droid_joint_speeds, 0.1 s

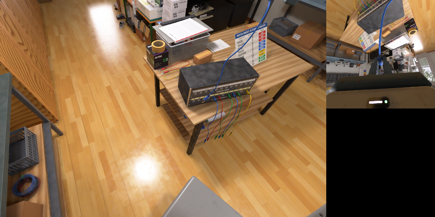R joints 11 29 71 67 -45 59 24, 616 333 1437, 62 36 -70, -51 86 0, 13. Torso joints 611. Base. Head 42 53. Camera -21 200 1613, 45 40 -80, 66 -75 0

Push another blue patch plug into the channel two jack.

[0.02, 0.00, 0.01, 0.00, 0.01, 0.00, -0.01, 1.00, 0.000, -0.299, -0.007, 0.52, 0.00, 0.00]
